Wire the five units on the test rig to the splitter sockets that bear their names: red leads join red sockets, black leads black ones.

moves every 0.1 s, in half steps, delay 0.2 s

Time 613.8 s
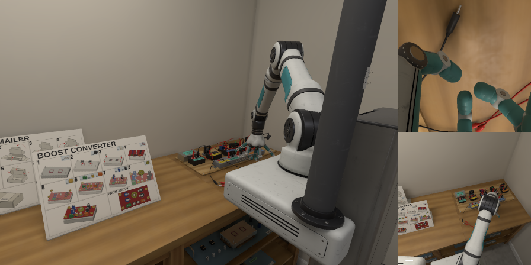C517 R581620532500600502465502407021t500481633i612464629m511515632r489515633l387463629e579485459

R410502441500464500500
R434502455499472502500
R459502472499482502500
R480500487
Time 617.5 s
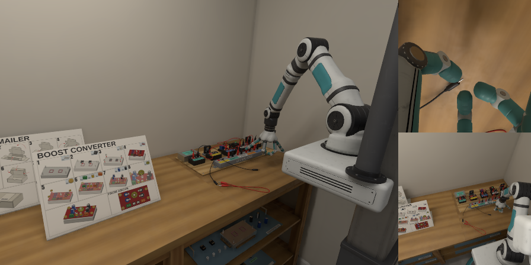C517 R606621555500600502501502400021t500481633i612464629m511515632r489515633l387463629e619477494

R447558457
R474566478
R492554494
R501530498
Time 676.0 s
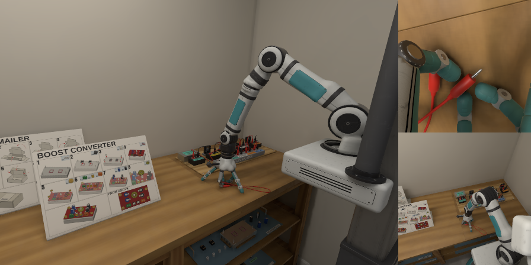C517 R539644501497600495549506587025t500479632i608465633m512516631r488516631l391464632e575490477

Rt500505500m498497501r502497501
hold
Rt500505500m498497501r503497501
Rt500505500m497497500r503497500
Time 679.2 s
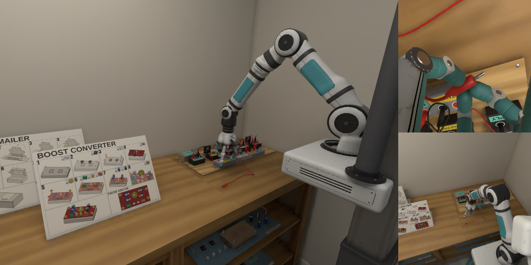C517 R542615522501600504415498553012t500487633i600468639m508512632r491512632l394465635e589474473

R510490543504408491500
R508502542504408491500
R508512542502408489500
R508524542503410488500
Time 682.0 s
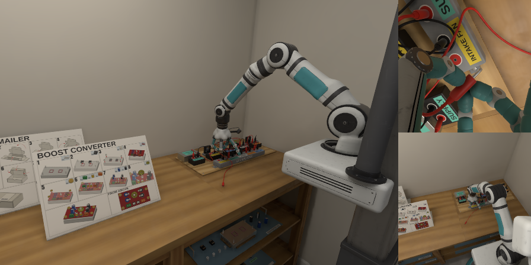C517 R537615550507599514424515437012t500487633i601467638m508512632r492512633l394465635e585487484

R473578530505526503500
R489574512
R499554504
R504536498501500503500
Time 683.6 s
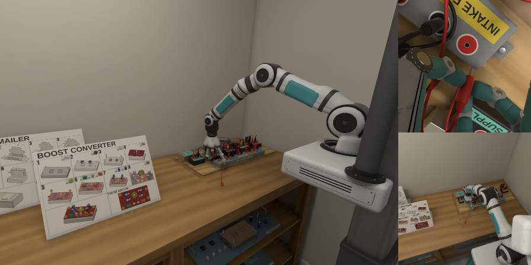C517 R527630557509599514406514468011t500488633i601467638m508511632r492511632l394465635e577504490

R516430501505522503500
R529436500509542508500
R539454500511558512500
R539478503511560512500
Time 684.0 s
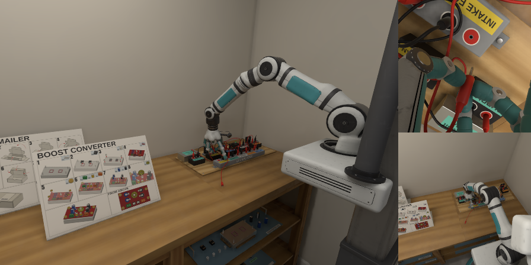C517 R528619557509598516404513475010t500488633i601467638m508511632r492511632l394465635e579497488

R532500502508550510500
R519524501505530506500
R510540500501512503500
R506548499500504500500
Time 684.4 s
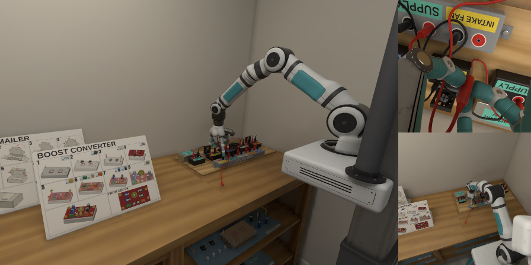C517 R535613558508598519401505516010t500488633i601467638m508511632r492511632l394465635e584489486

R504546501
R503536499
R503522499
R501508498
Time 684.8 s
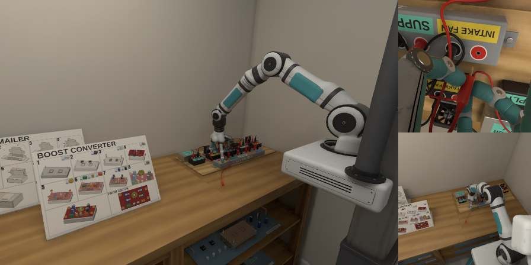C517 R536623558509598519403504522010t500488633i601467638m508511632r492511632l394465635e582494488

hold
Rm498498498
hold
hold
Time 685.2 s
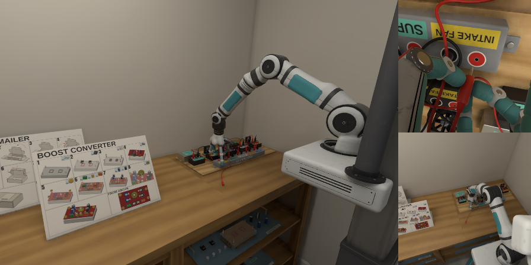C517 R536626558509598520403504522010t500488633i601467638m508511632r492511632l394465635e581496489

hold
hold
hold
hold
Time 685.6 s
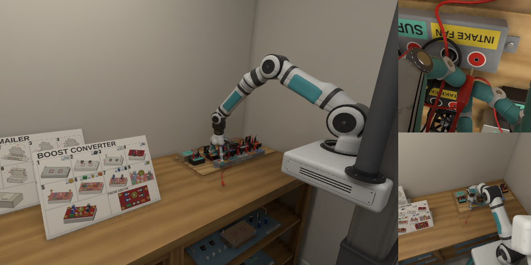C517 R536626558508598520403504522010t500488633i601467638m508511632r492511632l394465635e581496489

hold
hold
hold
hold
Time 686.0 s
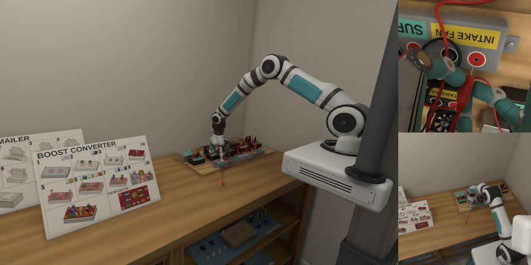C517 R536626558508598520403504522010t500488633i601467638m508512632r492511632l394465635e581496489

hold
hold
hold
hold
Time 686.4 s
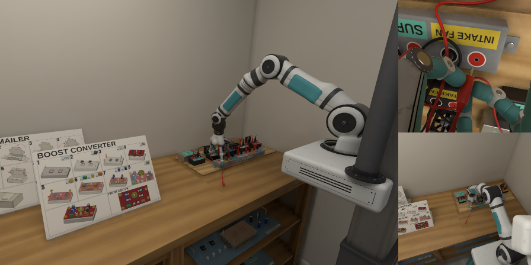C517 R536626558508598520403504522010t500488633i601467638m508512632r492511632l394465635e581496489

hold
R503504499499506497500
R500510500498510492500
R498514499498512489500
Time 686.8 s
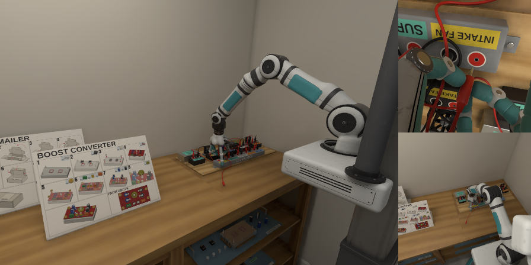C517 R536626558508598520403504522010t500488633i601467638m508512632r492511632l394465635e581496489

R498514499497512491500
R501512498499508494500
R504512498
R504506498500500500500
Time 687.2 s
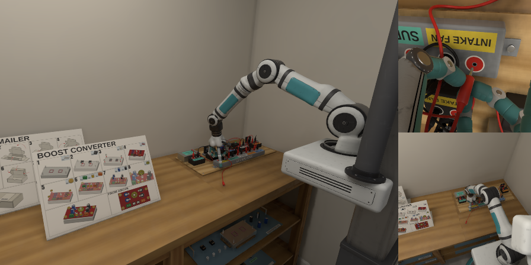C517 R536629558516597517405511530010t500488633i601467638m508512632r492511632l394465635e578502490

R504504498t500502499m499498499
R502500497
R502500494499500502500
R503498492497500505500
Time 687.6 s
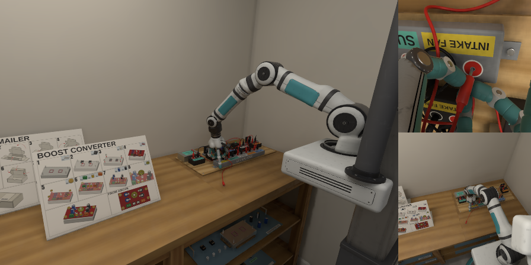C517 R536631557518597516406512531010t500488632i601467638m508512632r492511632l394465635e578503491

R504498493494500508500
R506498495490500510500
R506500495488500514500
R506500495488500514500
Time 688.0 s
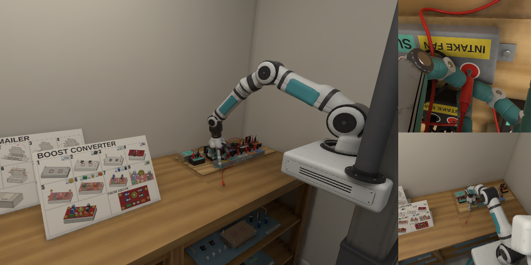C517 R536631556515598514405510531010t500489632i601467638m508512632r492511632l394465635e578502491

R506500495490500510500
hold
hold
hold
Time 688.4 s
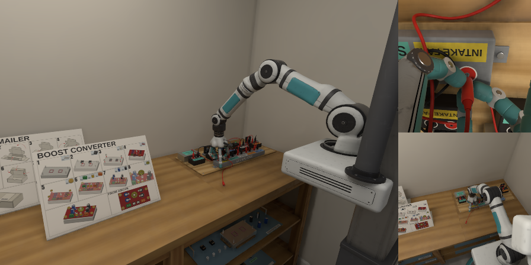C517 R536631555506600506405504530010t500489632i601467638m508512632r492511632l394465635e581501492

R504498501
R506498502
R505500503
R505500503
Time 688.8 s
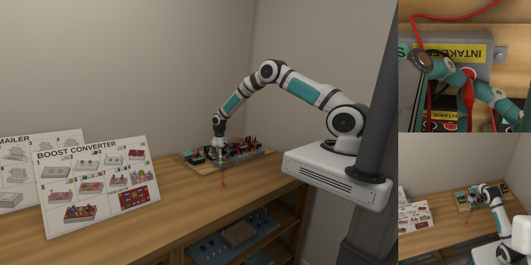C517 R536631555506600506405504530010t500489632i601467638m508512632r492511632l394465635e582501493

hold
hold
hold
Rt500505497m498496498r502497498
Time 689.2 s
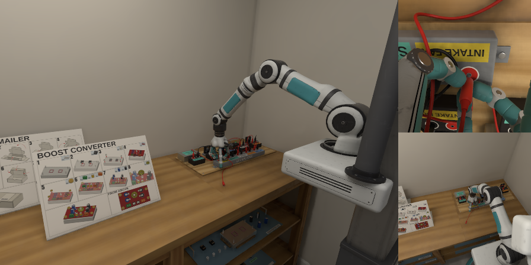C517 R537631555506600506405504530010t500489632i601467638m508512632r492511632l394465635e582501493

R506500499t500509493i499501501m495492494r505494495l501500501
R506502499t500512490i496502503m493489491r507491492l503501502
R506504499i495502504l504502503
R503506499i493502504l505502503
R504508498t500511491i493502504l506502504
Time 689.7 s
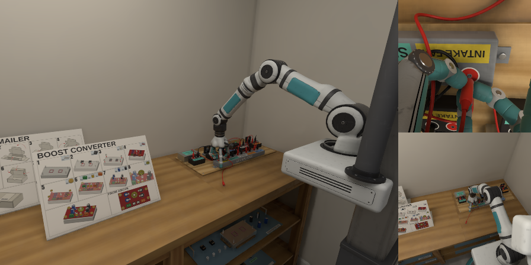C517 R537632555506600506405504530007t500490631i601468639m507511631r494508630l394466636e582501493

R504508498l507502504
R504508498i495501503l507502504
R504510498i496501502l507502504
Rl507502503
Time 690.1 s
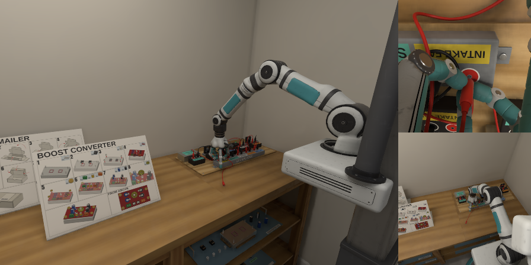C517 R537632556506600506405504530006t500491631i593470643m507511631r494508630l401468640e582502493

hold
Rl504501502
hold
hold
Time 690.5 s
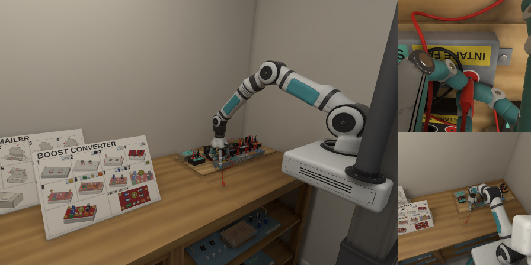C517 R537633556506600506405504530006t500491631i589471645m507511631r494508630l409470644e582502493

R504500498t500508494m495492495r504495496l502501501
Rt500506495m496493496r503496497
R506500499t500503497i506498497m498495497r502498498l495498498
Rt500497500i515495491m501499500r499502501l487496492
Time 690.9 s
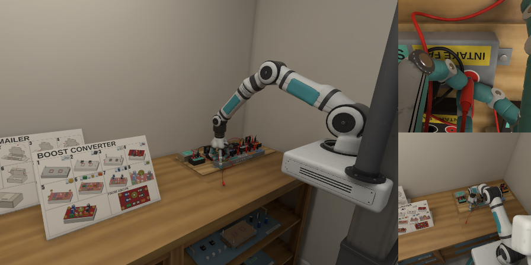C517 R537633555506600506405504530006t500491631i589471645m507511631r494508630l410471645e582502493

Rt500493501i518494489m503502501r497505502l480493487
Rt500493502i516495489m503502502r496506503l482494486
Ri511497491m503502502l485495488
R501494498t500498501i506498494l491497491
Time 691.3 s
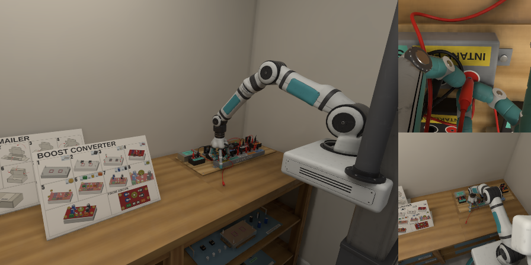C517 R537633555506600506405504530012t500486631i604466637m508513632r492511631l395466636e582502493

R498482496m502501501r500501500l491497491
R496470495i504499496m501500500l496499496
R498476496i504499496m500500499l501500501
R502490497l504501504
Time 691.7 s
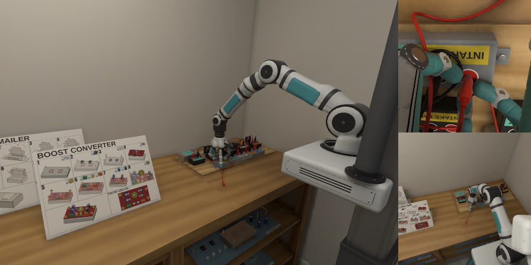C517 R536631555506600506405504530019t500483633i609465633m511514633r490514633l384462625e582501493

Rm499500500
hold
Rt500502500m499499500r501499500
Rt500505500m497496500r503496500
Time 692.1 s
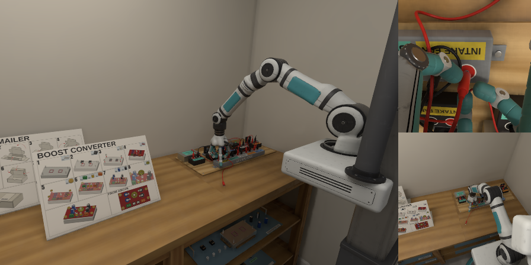C517 R536629555506600506405504530019t500483633i609465633m510514633r490514632l387463629e582499492

Rt500505500m497496500
Rt500505500m497496500r503496500
Rt500505500m497496500r503496500
Rt500501499m499499499r500499499l501500501
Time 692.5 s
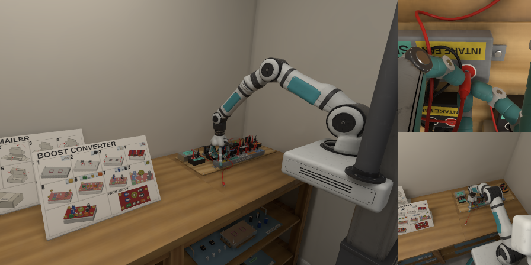C517 R536629555506600506405504530011t500487633i609465633m508511633r492511633l387463629e582499492

Rt500502497i501499499m499498497r501498497l504501504
Ri499500500r501498497l506502505
Ri499500501m499498498l505502504
Rm499499499r501499499l503501503
Rt500502499i501500499l505502504
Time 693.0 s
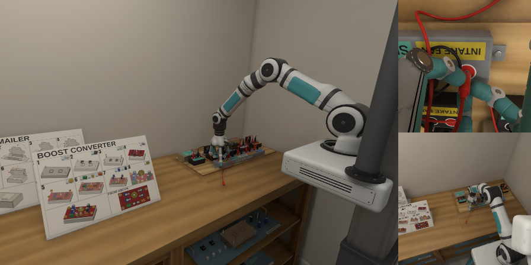C517 R536630555506600506405504530009t500488633i608465634m508510632r493510632l390464632e582499492

Rt500503498m498498498r502498498
Rt500507495i499500500m496495496r504495496l503501502
Rt500511491i496501503m493491492r506491492l504501503
R503500499t500512490i494502505m493490491r507490491l506502504
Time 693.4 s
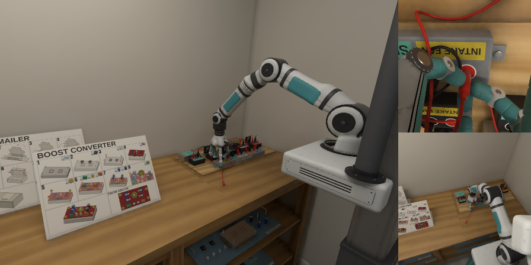C517 R536630555506600506405504530009t500488632i607465635m508511632r493511632l396466637e582499492

R503502499t500512490i494502504r507490491l506502504
Ri494502504m493490491l506502504
R503504499l506502503
R503506499i494502504l505502503
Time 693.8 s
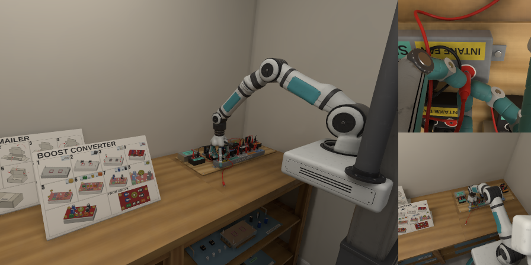C517 R536630555506600506405504530008t500489632i601467639m507510632r493510632l402468640e582500492

R503506499
R503506499i495502503l505502502
R504508501
hold
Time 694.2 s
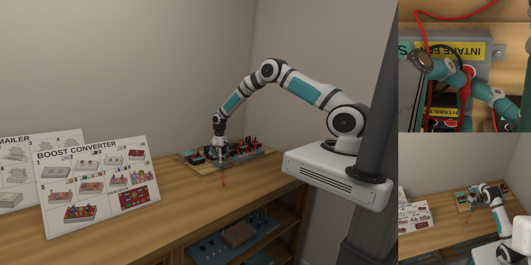C517 R536630555506600506405504530008t500489631i595469643m507510632r493510632l406470643e582500492

hold
R504504501i498500500l501500501
R504500501i499500500
Rt500507494i505498497m495493494r504494494l495498498
Rt500499498i513496492m500500498r500500498l487496492
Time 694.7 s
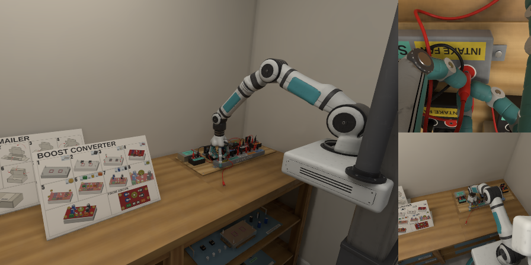C517 R536630555506600506405504530008t500489631i592470644m507510632r493510632l410471644e582500492

Rt500493501i516495489m503504501r497505501l482495488
Rt500492501i515495489m504505501r496506501l484495488
Rt500493502i510497492m504505502r496506502
Rt500497501i507498495m502503501r498503501l494498495
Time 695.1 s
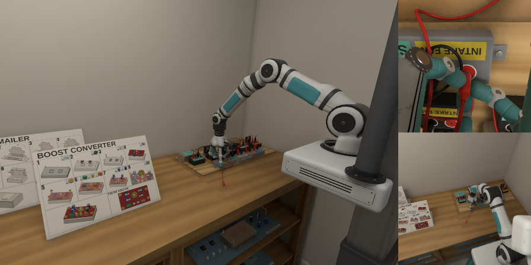C517 R536630555506600506405504530011t500487631i602467638m508511631r492511631l400467639e582500492

Rm500501500r499500500
R501496498t500501500r500499500l498499498
R504488498l499499499
R504480498
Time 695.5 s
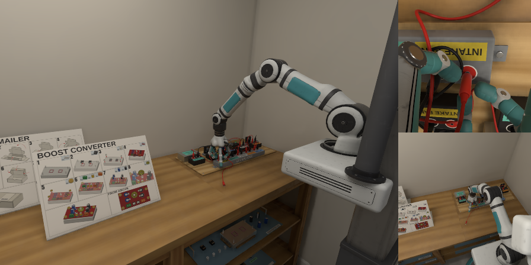C517 R536630555506600506405504530023t500481633i613463629m511516633r489516633l389464630e582500492

R504474498
R504474498
R503482499
hold
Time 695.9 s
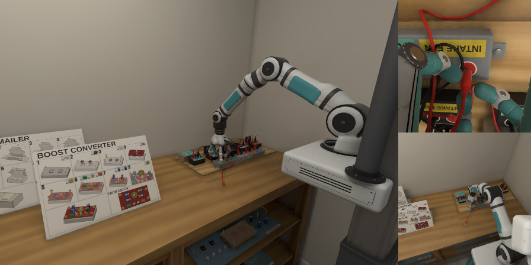C517 R536627555506600506405504530021t500482633i612464630m511516633r489515633l387463629e583498491

hold
R501500503
Rt500502500m499498500r501499500
R501498503t500505500m497496500r503496500
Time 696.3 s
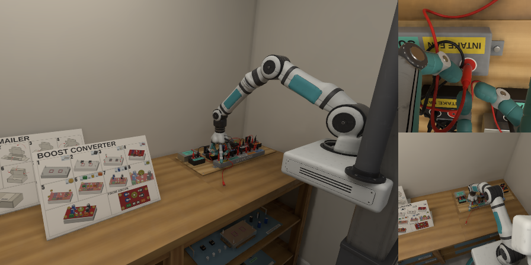C517 R536625554506600506405504530021t500482633i612464630m511516633r489515633l387463629e583496491

hold
Rt500505500m497496500r503496500
Rt500505500m497496500r503496500
Rt500505500m497496500r503496500
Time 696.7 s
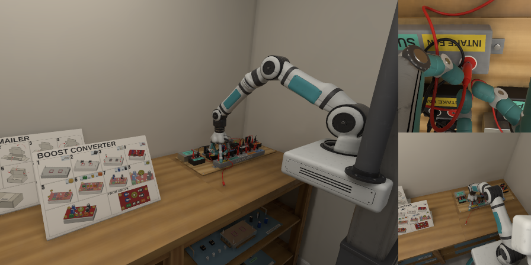C517 R536625555506600506405504530014t500485633i612464630m509513633r491512633l387463629e583497491

Rt500505500m497495500r503496500
Rt500505500m500499499r504496499
Rt500500499r505495501
Rt500501499m499498499r503498500
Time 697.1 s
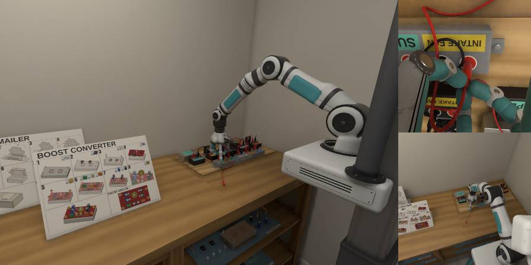C517 R536625555506600506405504530005t500491633i612464630m507509634r493508633l387463629e583497491

Rt500506495i500500499m495494496r503495495l502501502
Rt500512491i497501502m492491492r505493491l504502504
R504502498t500515488i494502505m491489489r507490488l506502505
Ri494502505l506502505
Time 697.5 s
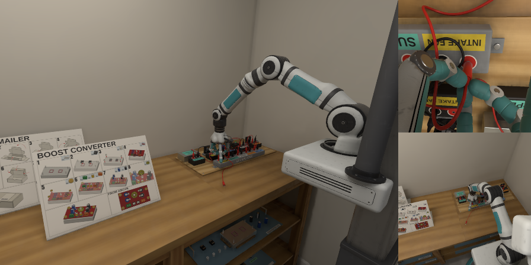C517 R536625555506600506405504530002t500491633i611464631m507508633r496506634l388463629e583497491

R503506495i496501503l506502505
R503510495i498501502l506502505
R504518498i499500501l506502504
R504524501r508490489l506502504
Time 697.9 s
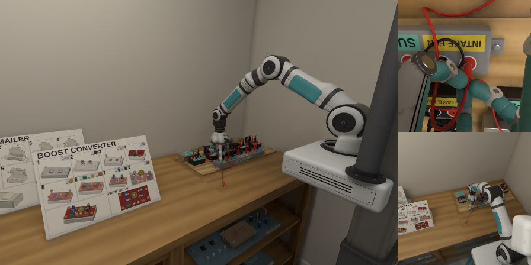C517 R536625555506600506405504530002t500492633i602467639m506509633r495506633l394465635e583497491

R506530499i499500500l506502504
R507536497l507502504
R505534496l507502504
R505534496l506502503
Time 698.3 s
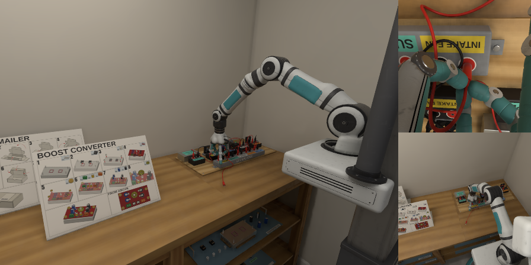C517 R536627555506600506405503530003t500492632i599468640m506509632r494506633l401468640e582498492

Rl506502503
hold
hold
R505518496
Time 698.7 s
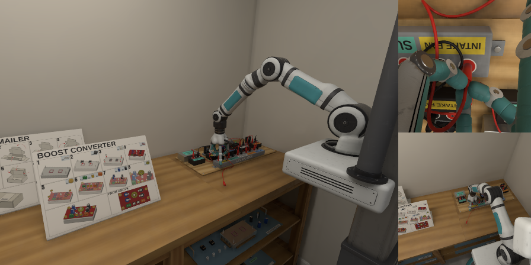C517 R536627555505600507405503530003t500491632i595469643m506509632r494506632l408470644e582499492

R505506496t500514490i504499497m492488491r508491491
R502502497t500508493i507498495m496492494r505495494l494498497
R501500498t500497498i513496491m502500498r499503498l487496492
R501496498t500489500i519494485m506506500r495509500l482494489
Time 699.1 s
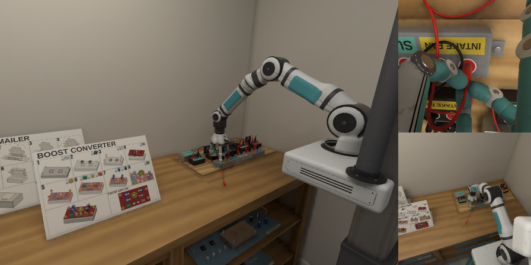C517 R536627555505600506405503530003t500492632i595469643m506509632r494506632l411471645e583498492

R501490498t500497501i516495487m501500501r499503501l484495489
R501482498t500496502i509497492m502502502r498504502l487496490
R503478499t500497501i504499497m502503501r498503501
R503466499t500492500m505506500r495507500
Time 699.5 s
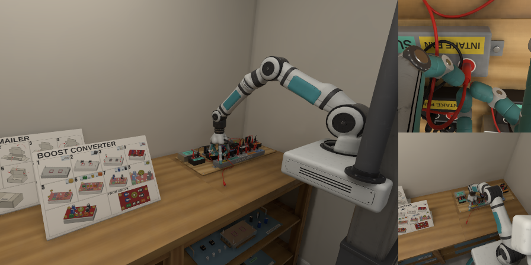C517 R536626555506600506405504530013t500485632i609465633m509512632r492511632l394465635e583498491

R503456499t500490500m506509500r494509500
R503450499t500489500m507510500r493510500
R503452499t500489500m507510500r493510500
R503462499t500492501m506508501r494507501
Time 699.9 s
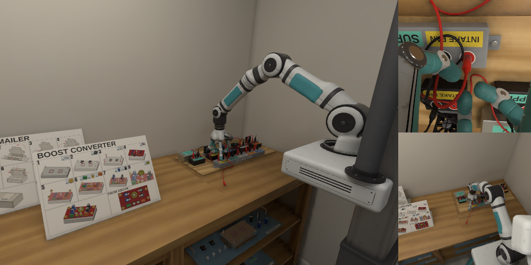C517 R536620555506600506405504530025t500479633i612464630m512516632r488516632l387463629e584494490

R503476499t500495501
R503488499r498502501
hold
R503498499m500500501
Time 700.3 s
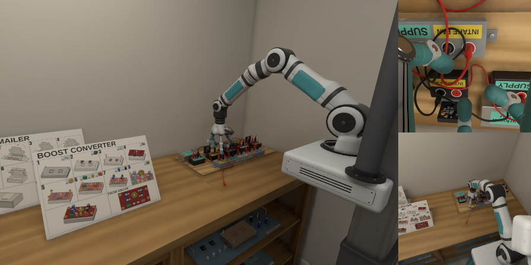C517 R536612555506600506405504530048t500468634i612464630m519526633r481526633l387463629e586489488

hold
R502498497t500502499m498498499r501499499
R503500481499496502500t500506499m496495499r503496499
R505502457497490501500t500509499m495493499r505493499
R507502422497484501500t500510500m494491500r507491500
R506506391496480502500t500507500m497495500r506492500
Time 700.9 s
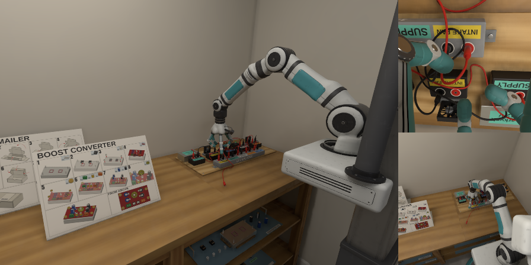C517 R536611553505600506404504529046t500469633i612464630m518525633r481525633l387463629e586488487

R509514376496476502500t500506500m497495500r503496500
R508526375494476501500t500502499m499499499r501499499
R508544382494476501500t500506496i499500500m496495497r503497497l502501502
R508560389496478502500t500500499i501499499m499499499r501500499l500500499
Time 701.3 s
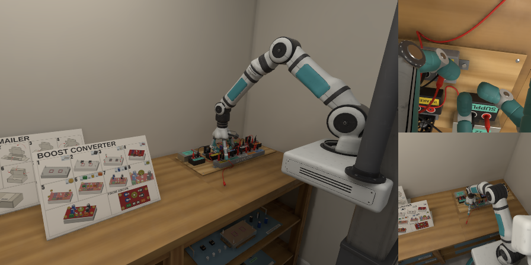C517 R537613532504600504401503515026t500479633i612464630m513518633r488517633l387463629e586480478

R508572399496480502500t500504498i500499500m497496498r503496498l501500501
R507572411496482502500t500498502i503499497m500500501r499500501l499500499
R507560437496488502500t500501500i502500498m499499500r500499500l500500501
R504540462497494501500t500498502i502500498m501501502r499501502l500500499
